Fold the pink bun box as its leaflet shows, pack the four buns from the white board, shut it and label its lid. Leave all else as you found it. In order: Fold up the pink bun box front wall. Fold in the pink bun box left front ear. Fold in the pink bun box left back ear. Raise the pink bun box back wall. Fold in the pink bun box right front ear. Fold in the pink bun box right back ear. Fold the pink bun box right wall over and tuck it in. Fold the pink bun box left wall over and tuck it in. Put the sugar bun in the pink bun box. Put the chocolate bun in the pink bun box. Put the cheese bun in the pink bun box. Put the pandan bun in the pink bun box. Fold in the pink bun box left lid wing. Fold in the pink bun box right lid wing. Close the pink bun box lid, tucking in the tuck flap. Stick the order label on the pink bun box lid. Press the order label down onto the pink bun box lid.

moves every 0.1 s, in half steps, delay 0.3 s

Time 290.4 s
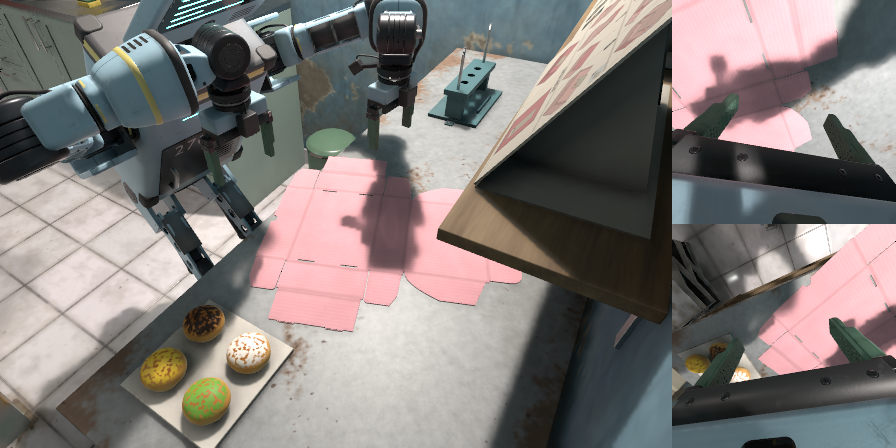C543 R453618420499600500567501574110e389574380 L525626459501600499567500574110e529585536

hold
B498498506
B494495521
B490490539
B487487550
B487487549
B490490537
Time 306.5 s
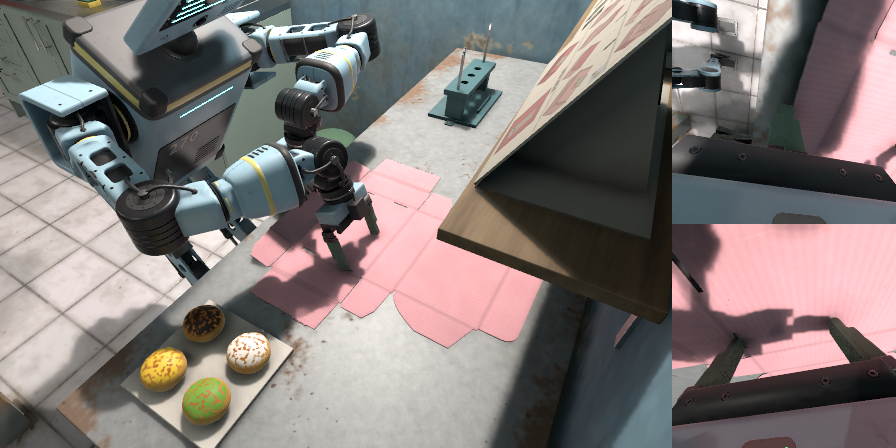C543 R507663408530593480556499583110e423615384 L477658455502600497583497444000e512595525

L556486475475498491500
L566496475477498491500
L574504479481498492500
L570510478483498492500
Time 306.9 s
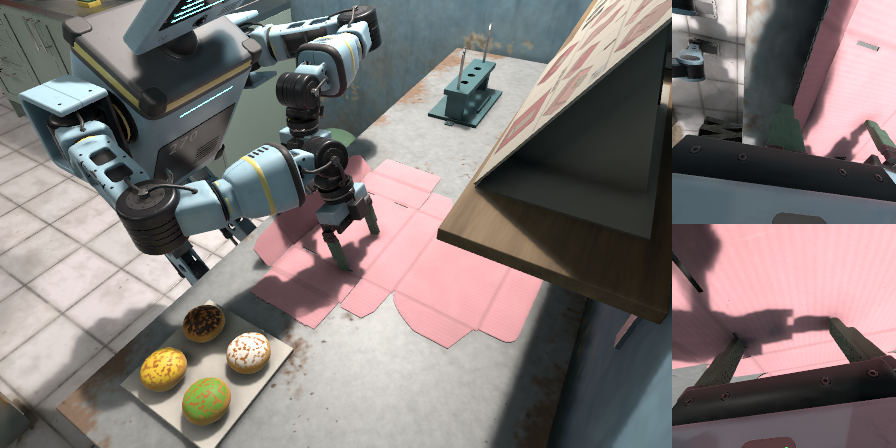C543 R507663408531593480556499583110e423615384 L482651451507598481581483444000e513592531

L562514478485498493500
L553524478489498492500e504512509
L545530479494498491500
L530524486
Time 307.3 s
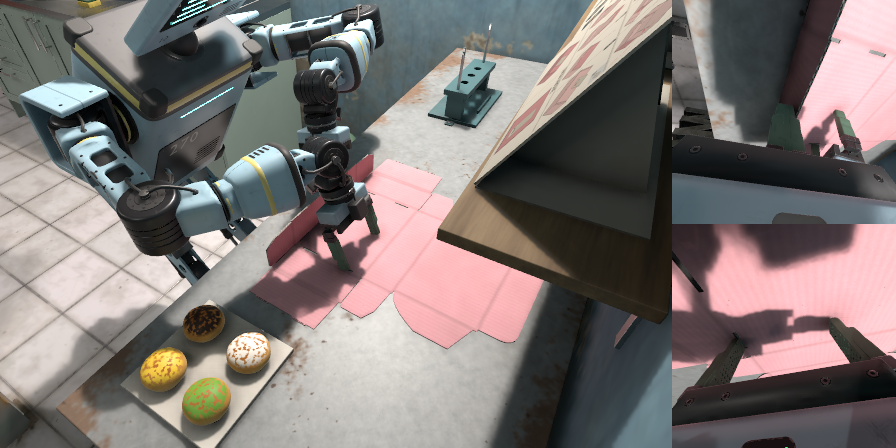C543 R507663408530593480556499583110e423615384 L494650446512594468581472448000e515596537

L515512495498498498500
hold
hold
L528492514502494502500
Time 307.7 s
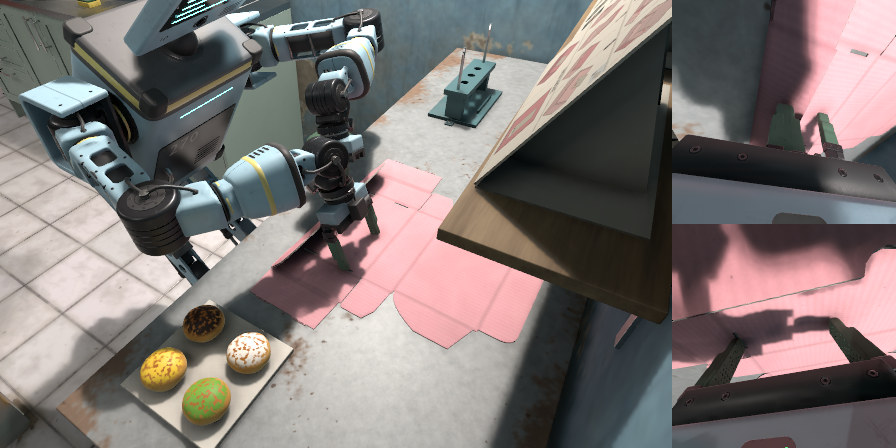C543 R507663408530593480556499583110e423615384 L500654443516592464579466449000e515597536

L545476530503490507500
L539454549504486509500
L516444562506484511500
L492454576505482513500e499474565
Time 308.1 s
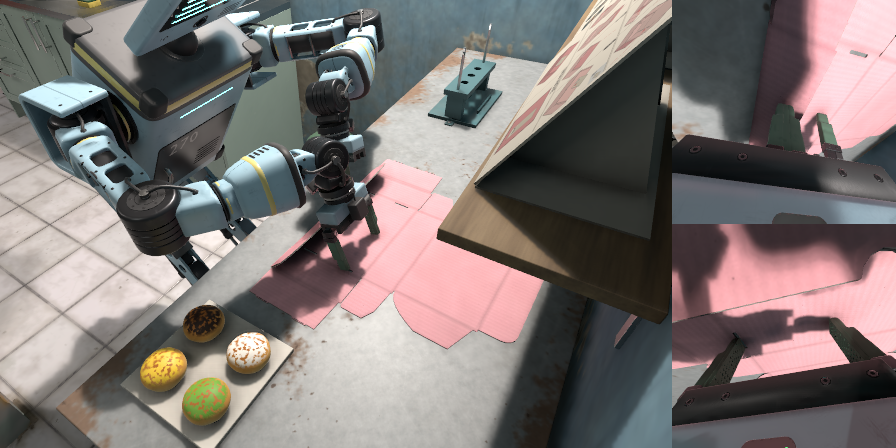C543 R507663408530593480556499583110e423615384 L503653445516592465581467452000e516597540

L482474588505482513500e497482573
L478492596505482513500e496494581
L481508594505482513500e495506585
L488542579505482513500e496522571
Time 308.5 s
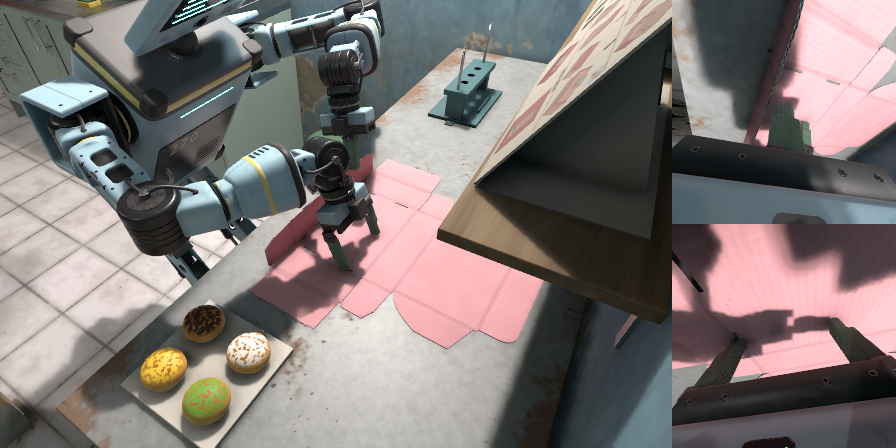C543 R507663408530593480556499583110e423615384 L504643460512594469589476461000e516592554

L498568557505484513500
L518572532506482511500
L540556506504478511500
L562532478500478508500
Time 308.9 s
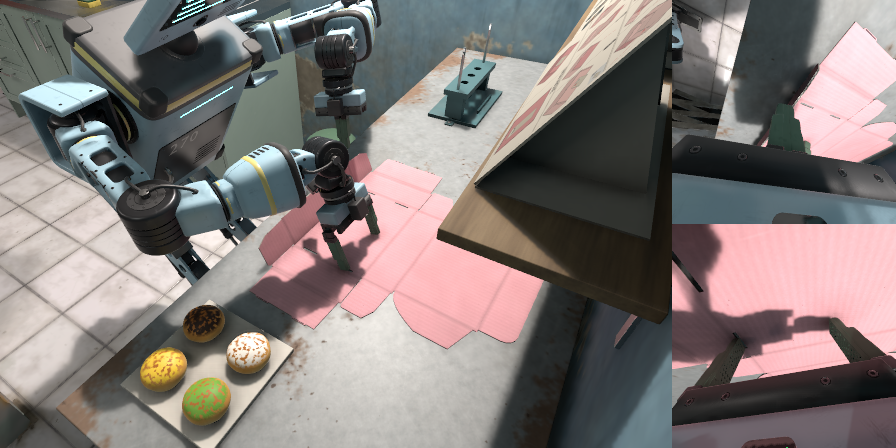C543 R507663408530593480556499583110e423615384 L500647479507596473595485473000e515596570

L578512457499478506500e506504469
L573502433499476506500e510498443
L558508418500476508500e510500422
L524508405496474511500e507504418
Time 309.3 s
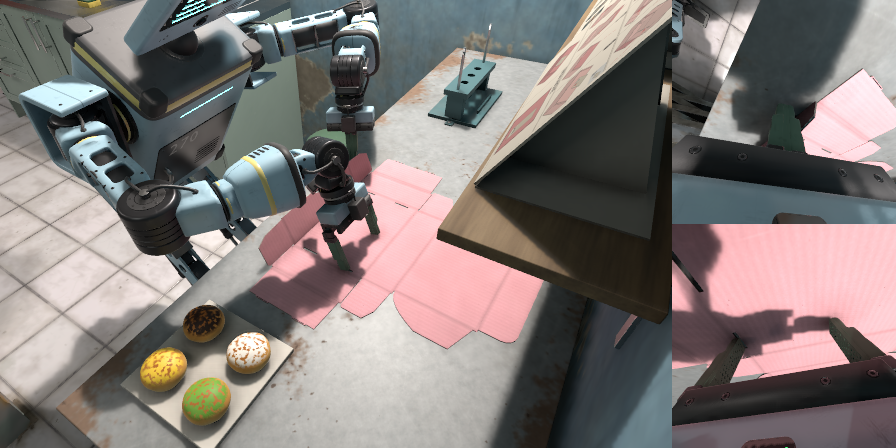C543 R507663408530593480556499583110e423615384 L509656478504597475599492487000e516600568

L491504404489470514500e503504427
L458502418484470517500
L437502438484474519500
L434502464489478514500
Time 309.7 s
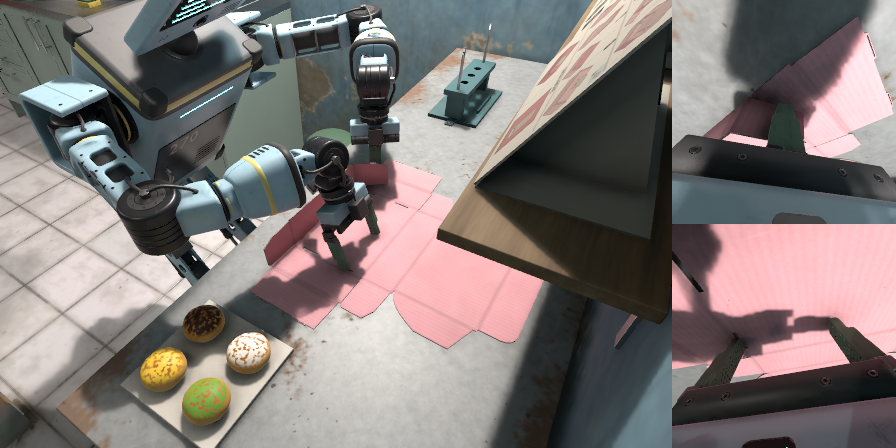C543 R507663408530593480556499583110e423615384 L517657461502596474600500507000e518601551

L442502486496482509500
L466502497
L492502498500496502500
hold
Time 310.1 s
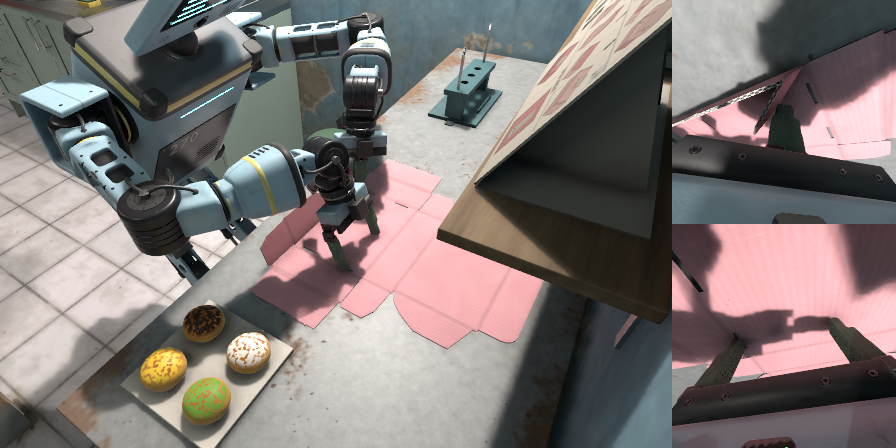C543 R507663408530593480556499583110e423615384 L504656450497594465596512525000e518602546

hold
L502504498
hold
L505488497502498500500
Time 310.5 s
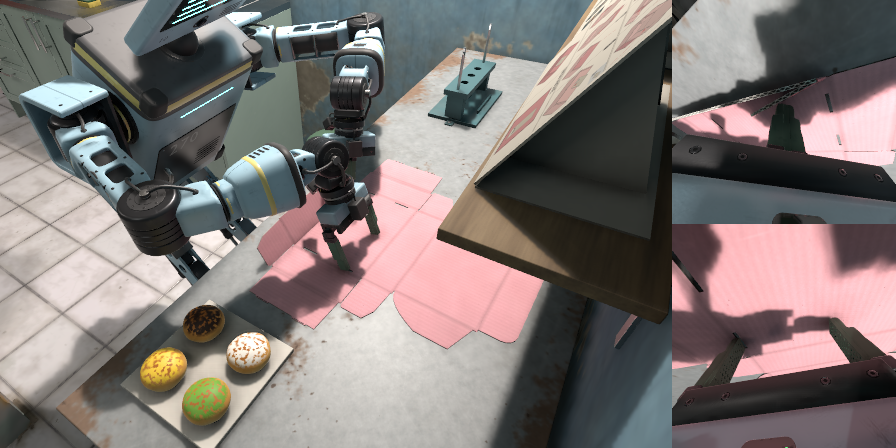C543 R507663408530593480556499583110e423615384 L501656450497593464595514528000e518602546

L509460494506490501500
L524434495508482502500e492456488
L546420497510476502500e490448490
L573434505510472500500e491460492
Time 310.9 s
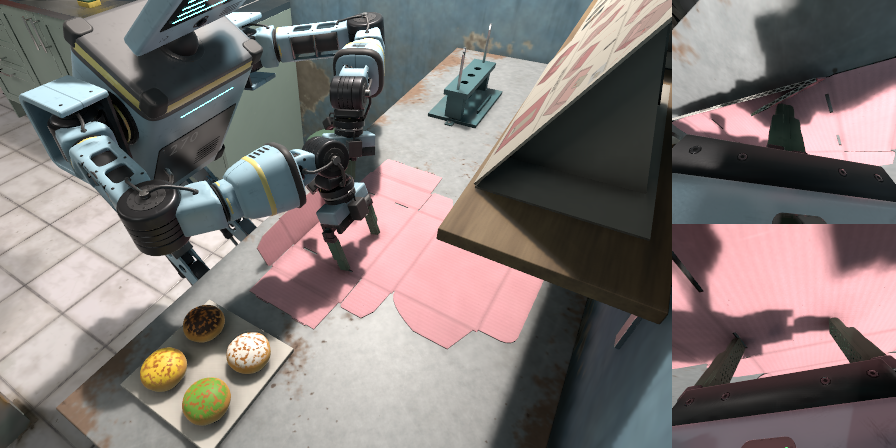C543 R507663408530593480556499583110e423615384 L501654450497594465595514530000e517600545

L596464512512472500500e495480495
L609494518512472500500e498496498
L614508520512472500500e499504494
L615516518510472500500e499504485
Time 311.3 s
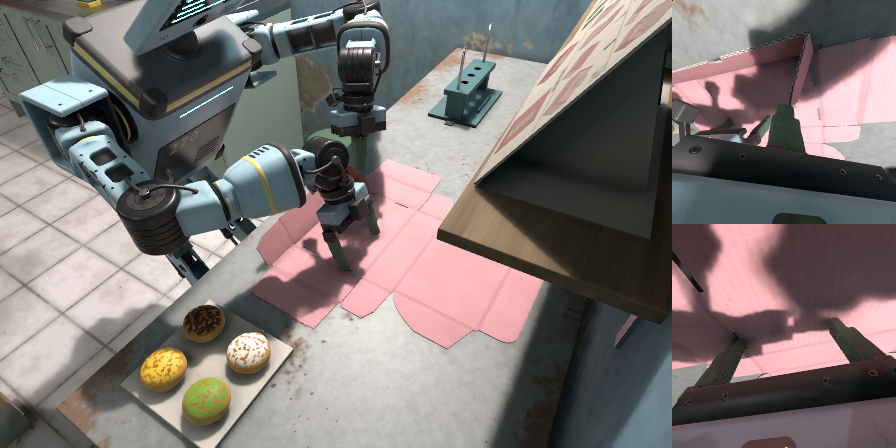C543 R507663408530593480556499583110e423615384 L512639451503596472587511548000e515592544

L613522515510472500500
L610534511512472500500
L604550503512472500500
L591558496511474498500
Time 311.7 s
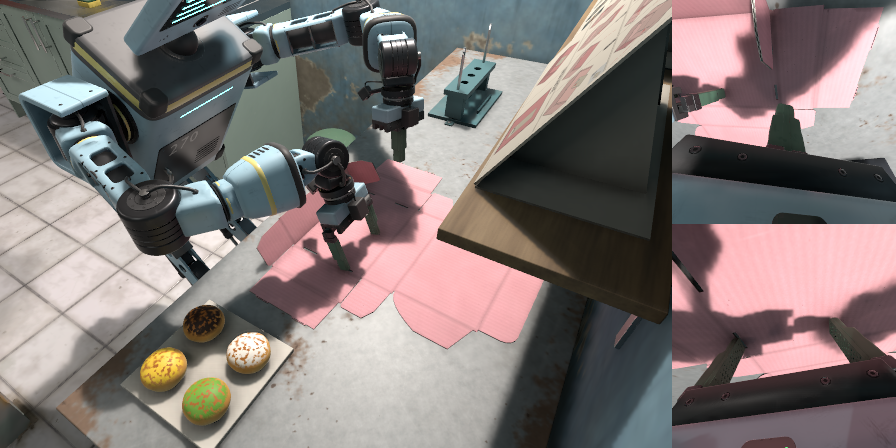C543 R507663408530593480556499583110e423615384 L536640456507598481575507565000e515593540

L571556494509478498500
L544542493504486499500
L522522494
L509508496500500498500
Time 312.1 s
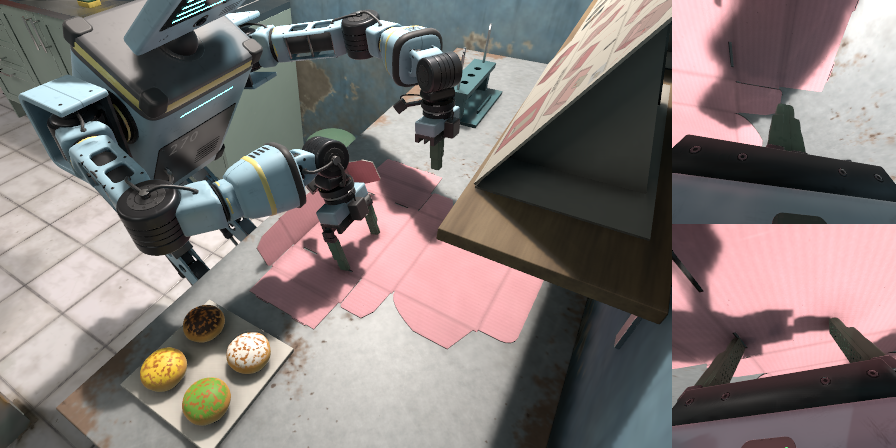C543 R507663408530593480556499583110e423615384 L556650457509599491561502579000e513599528

hold
hold
hold
hold
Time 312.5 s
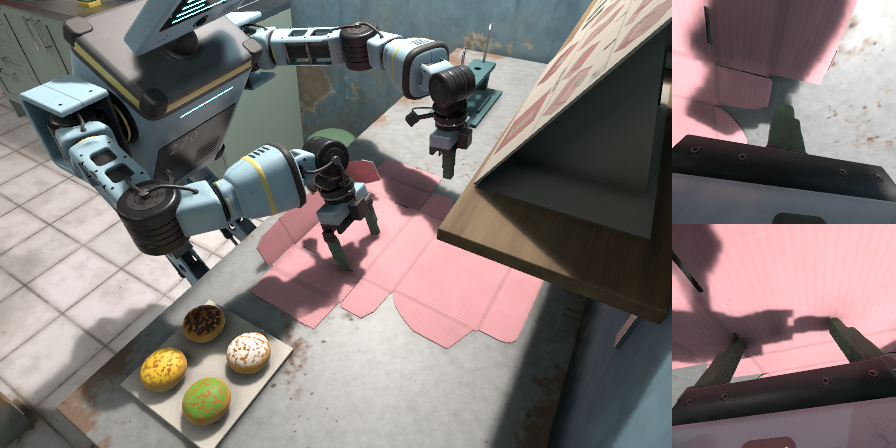C543 R507663408530593480556499583110e423615384 L560653456510599493557500582000e513601525

L507506495
L507508493
hold
hold
L504504499
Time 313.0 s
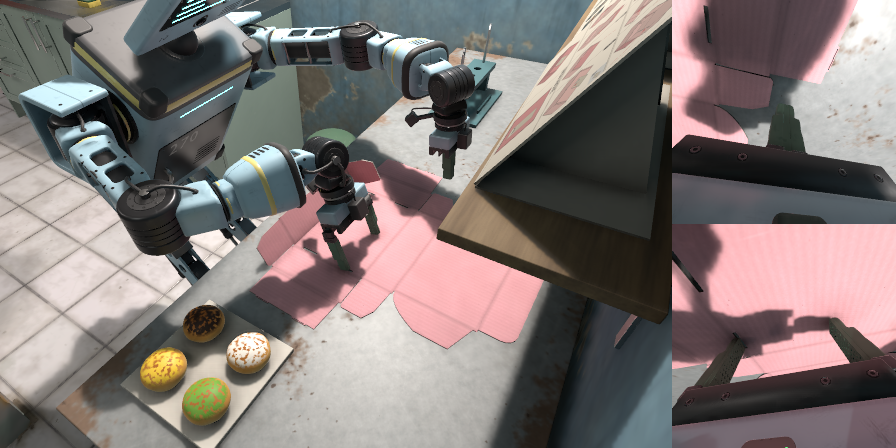C543 R507663408530593480556499583110e423615384 L560654456510599493557500582000e513601524

hold
L505512497
L506538493
L506556491
L506552493e500518490
L504536493
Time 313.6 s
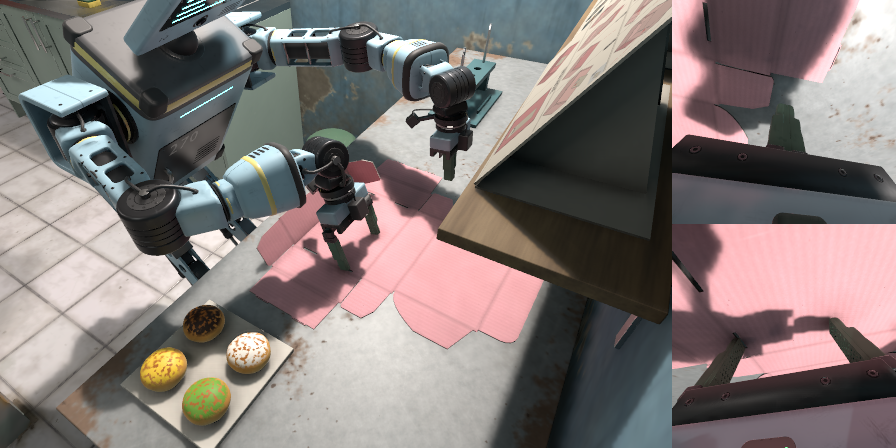C543 R507663408530593480556499583110e423615384 L561655455511599493557500582000e513603524

L498518489
L495508487
L493504482
L493504482
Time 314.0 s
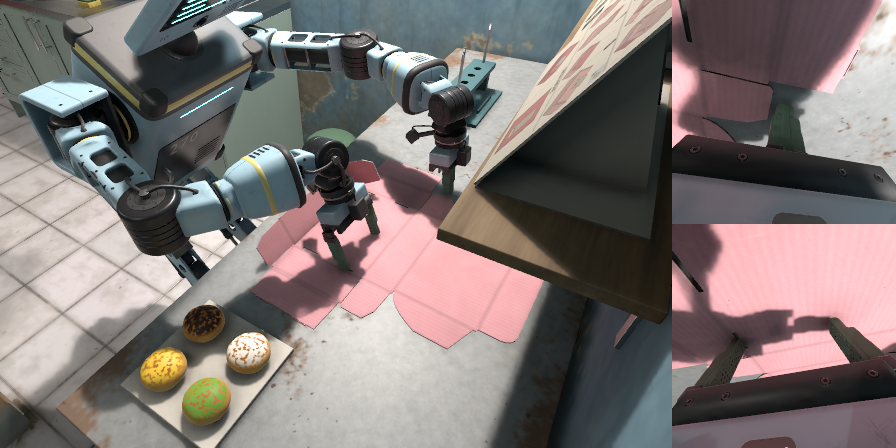C543 R507663408530593480556499583110e423615384 L561664454511599493557500582000e512606522

hold
hold
hold
L498494489
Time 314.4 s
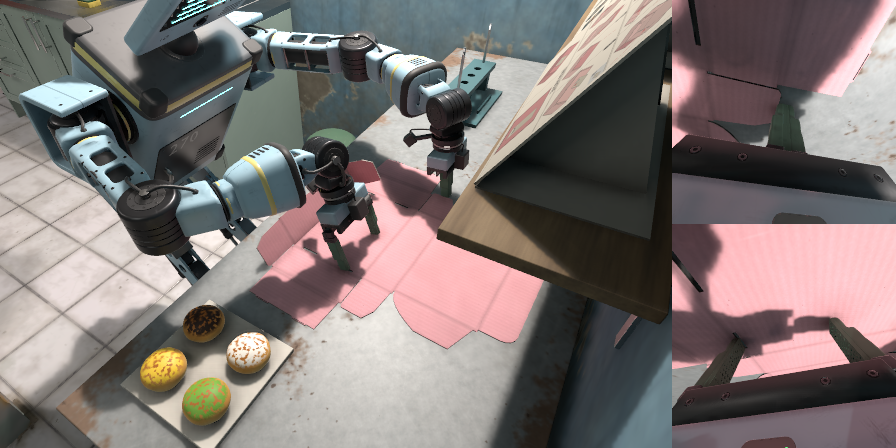C543 R507663408530593480556499583110e423615384 L559664453511599493557499582000e512606521

L496484489
L495470485498500500500
L491464482496500499500
L489460475492502500500
L484458468489502502500
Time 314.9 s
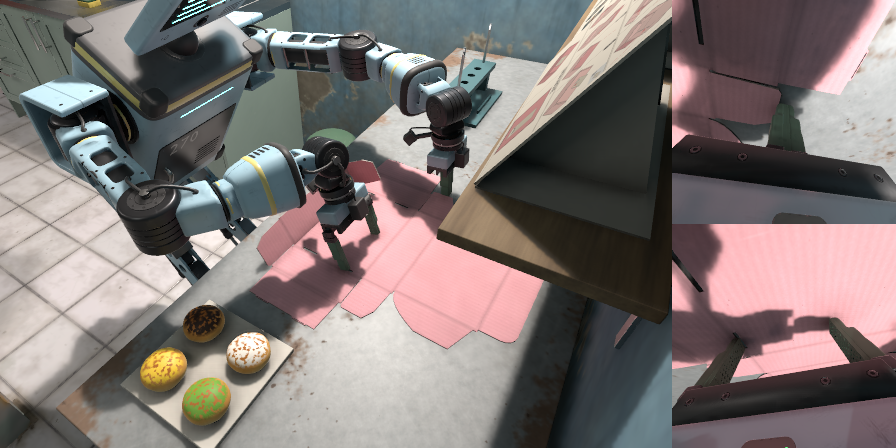C543 R507663408530593480556499583110e423615384 L559661452511599494557499582000e512604521

L479464463485502505500
L476474456482502509500
L470492447480502510500e498496502
L467506440478502510500
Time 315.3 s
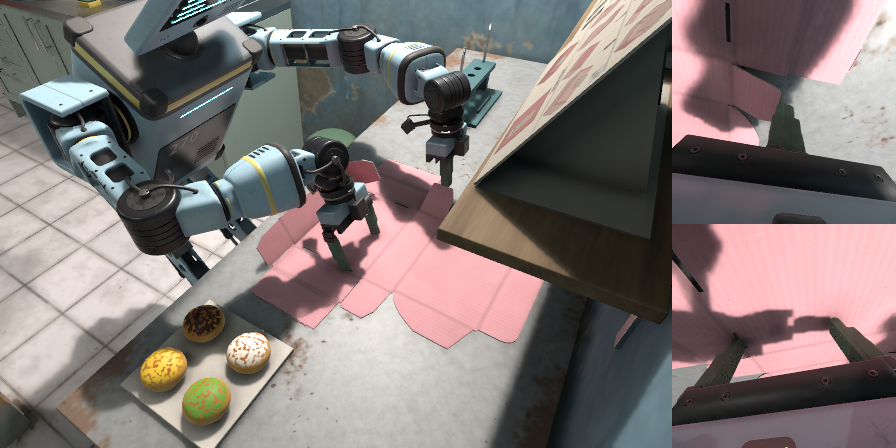C543 R507663408530593480556499583110e423615384 L557651449512599489557503582000e511600522

L465508433476502509500
L464514427480502510500
L469524430484502509500
L474540439489502506500
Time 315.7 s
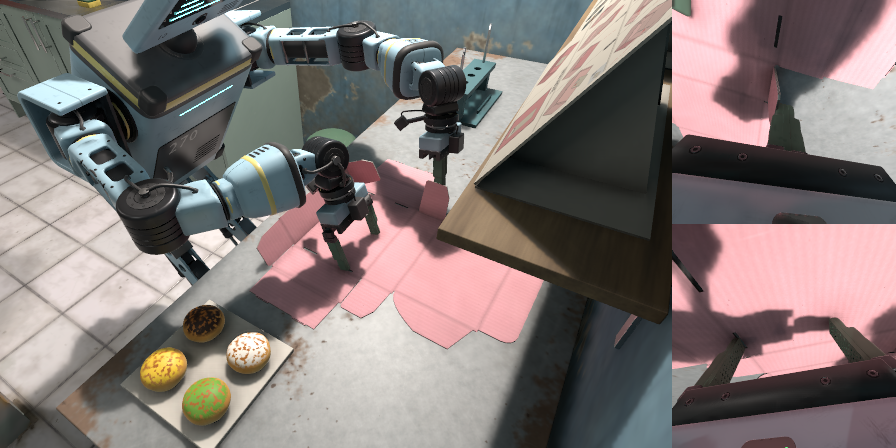C543 R507663408530593480556499583110e423614384 L549649438505596473558519579000e511601520

L474550446
L473546452
L484514478505498495500
L504476511510496490500
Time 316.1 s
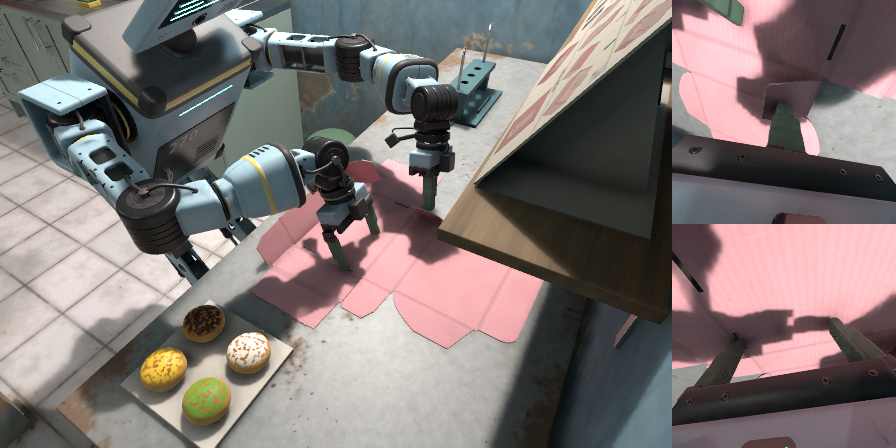C543 R507663408530593480556499583110e422614384 L542655425499593463558530576000e508607513

L518446530513496486500e507450516
L525438538518498483540e501440513
L531436537518498481500
L538440534518496483500
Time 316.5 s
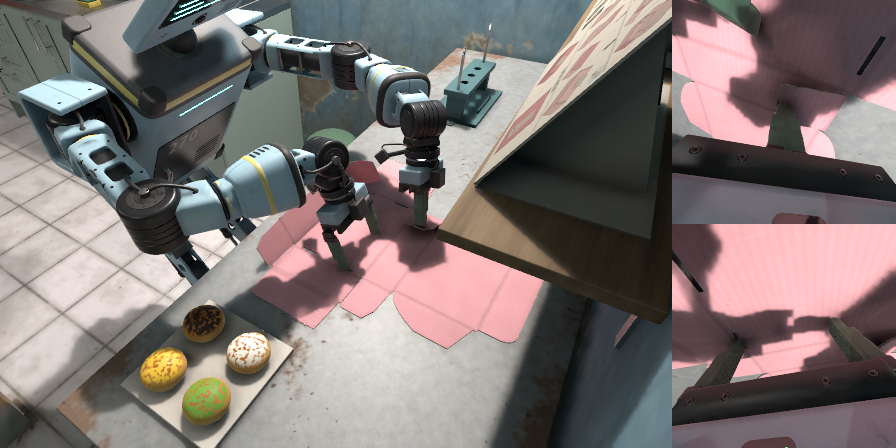C543 R507663408530593480556499583110e423615384 L539654422505594467558524578000e507603512

L542468533515496485500
L541490527513498488500
L529504516507498493500
hold
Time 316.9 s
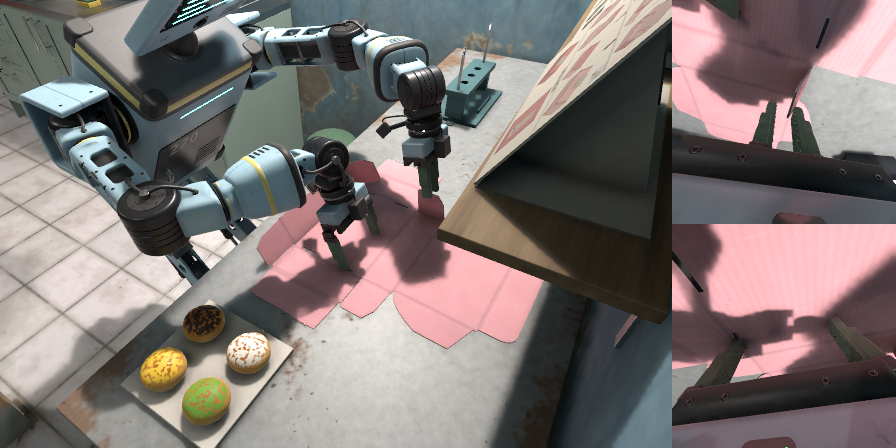C543 R507663408530593480556499583110e423615384 L546641431518596480558506581035e506594513

L504504499
hold
hold
L517536489500500500500
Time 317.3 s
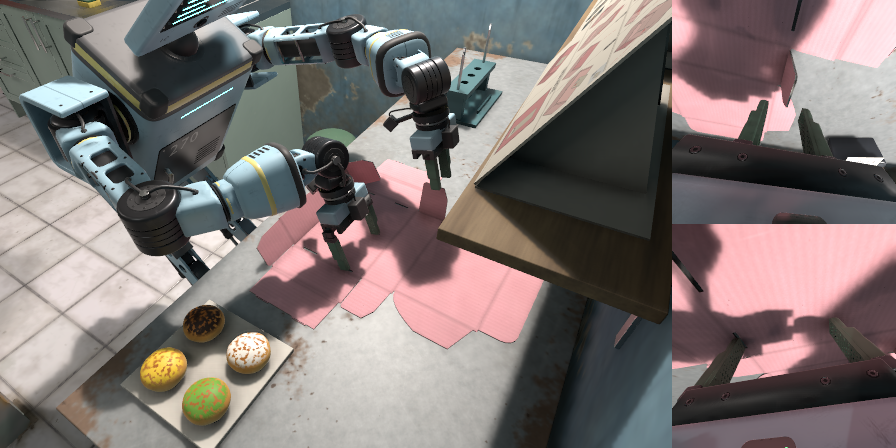C543 R507663408530593480556499583110e423615384 L550640434523596484557500582040e506593513

L527564479498500498460
L519568477
L508548481
L502526488
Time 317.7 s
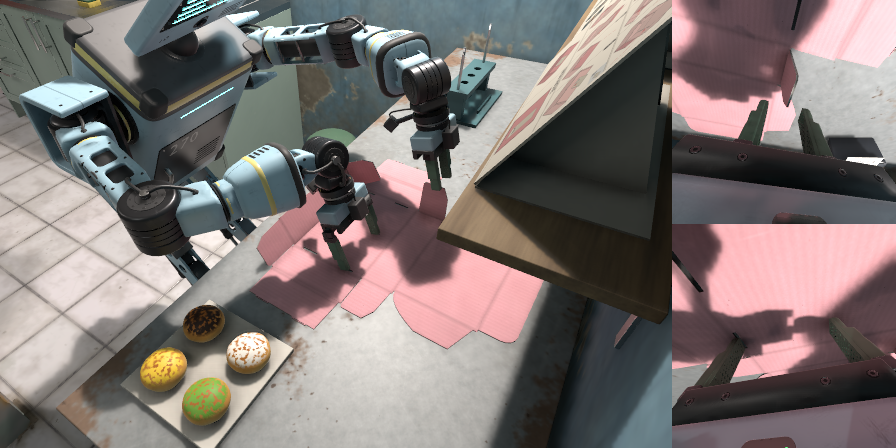C543 R507663408530593480556499583110e423615384 L552645433523596484557500582040e505598510

L501512494
hold
hold
L495500503
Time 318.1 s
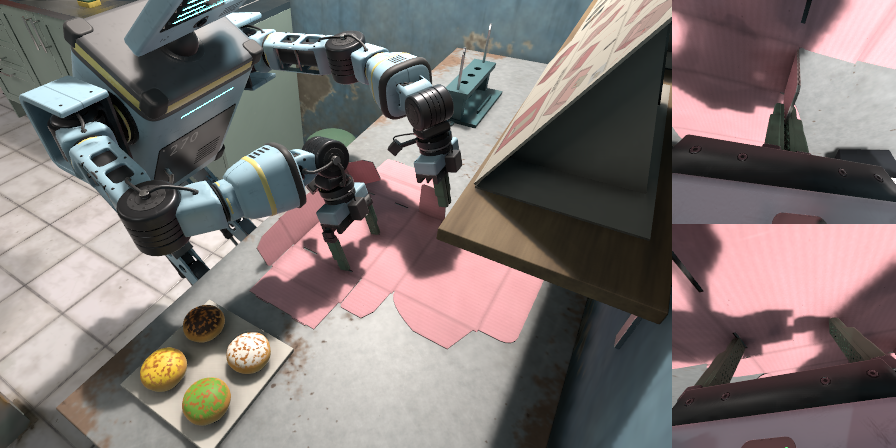C543 R507663408530593480556499583110e423615384 L553652430524596483557500582002e504601508

L486492509500500500504
Re500518502 L471484521502500500500e518470541
R498542500501500504500 L457478528504498503500e518462542
L449482530505494503504
L443490531506492501500
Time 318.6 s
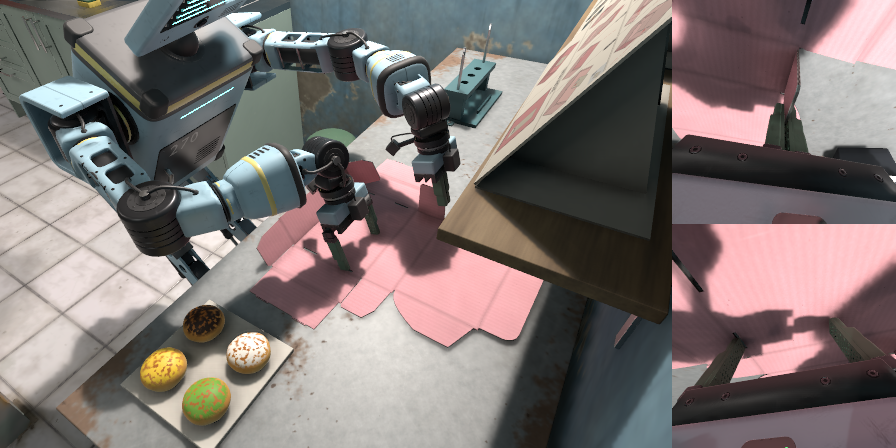C543 R507663408530593480556499583110e423615384 L551651431526595482557499582003e507598513

L441502531504488503500
L441516529503486505500
L443528527498484508500
L448540524496484509500e510502529
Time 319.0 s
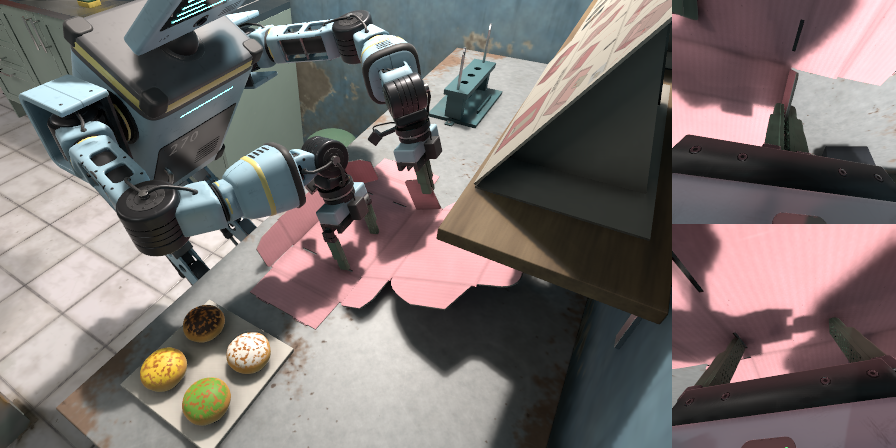C543 R507663409530593481555499584110e422615384 L541647438530594486553496585003e510592522

L459546518496486509500e508504522
L467550514496488507500
L476550509498492508500
L485546505498496508500
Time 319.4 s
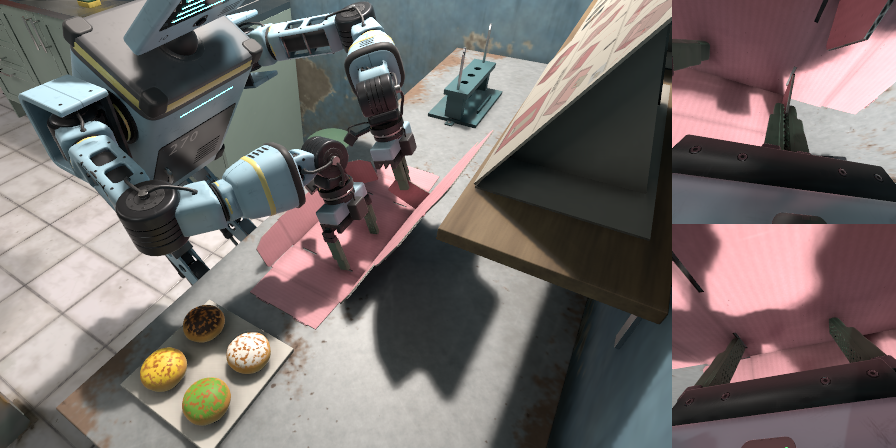C543 R507663409531593481555499584110e422615384 L531650443531594487544497590003e512590527

L493544503
L500544500
L500544500
hold
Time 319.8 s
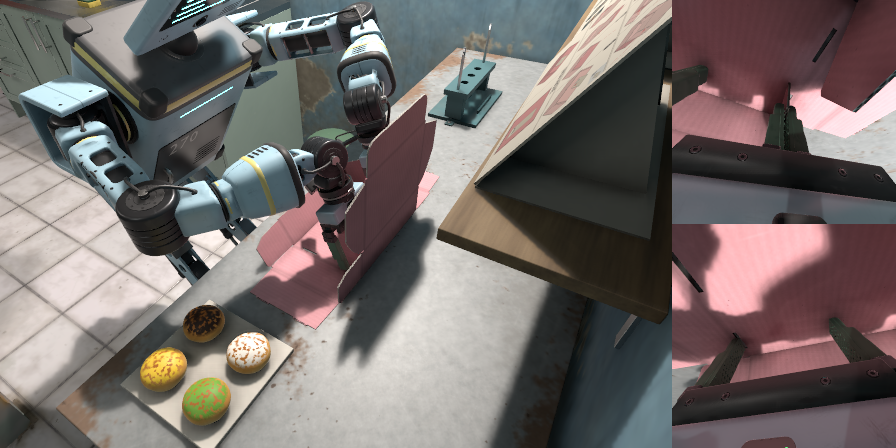C543 R507663409531593480555499584110e422615384 L526656445530594486538501592003e513592529

hold
R493514503503502507500 L504530499504502503500
R487486505504502509500e502482500
R484458509505502507500e498468498
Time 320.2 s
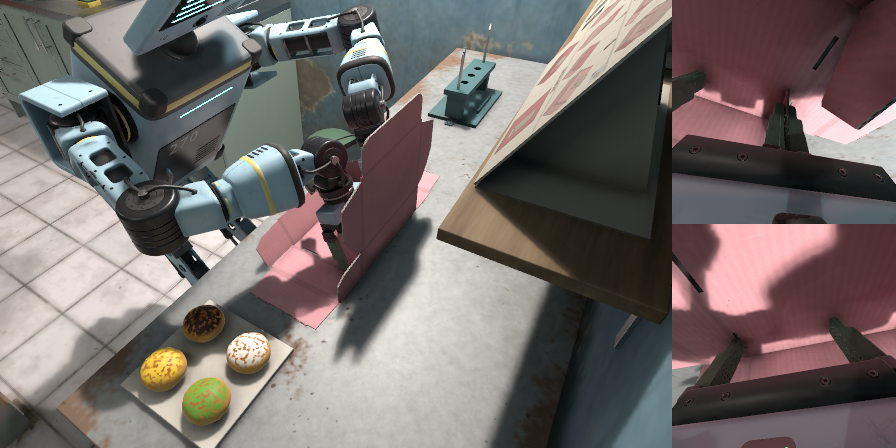C543 R507663409531593480555499584110e422615384 L526658445530594487538501592003e513593529

R481432510503500505460
R458432524506500509460
R433436535509500514460
R417452546510500519460
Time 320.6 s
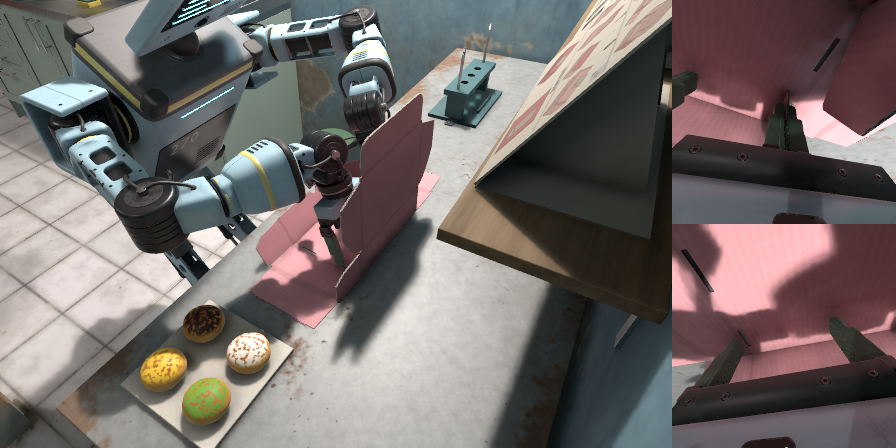C543 R504657410527595482556500583108e422610383 L526659445529595487539501592003e513594529

R408470550512500521460e480484486
R406486552514500521460e480492486
R406496552514500521460e479486485
R407508552512500521472e477480485
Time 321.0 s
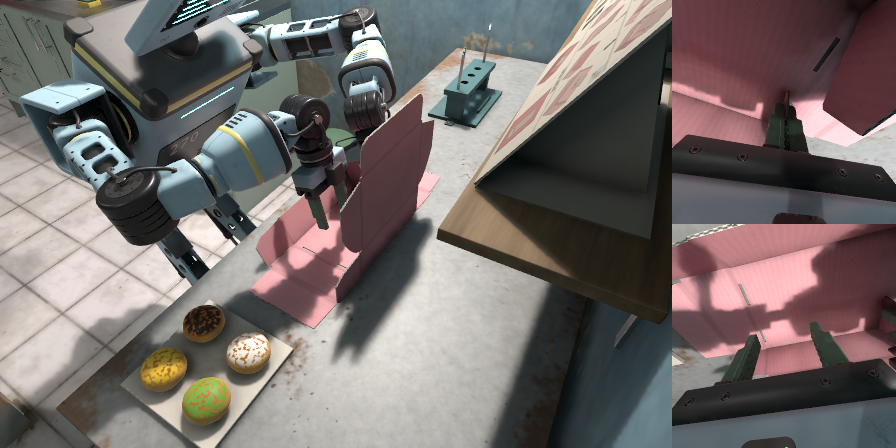C543 R489645419517598489555500583050e418605381 L526659445529595487539501592002e513594529

R417522548511500517500e484494490
R454548527506500511500
R493566503
R524548484502500502500
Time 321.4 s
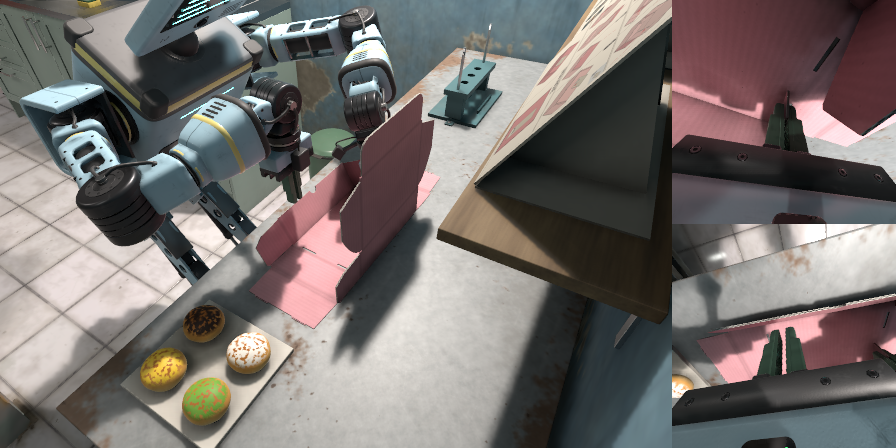C543 R469644431503600498555500583000e414603377 L526659445529595487539501592002e513594529

R542518474
R549502469
R547502469
R531502480
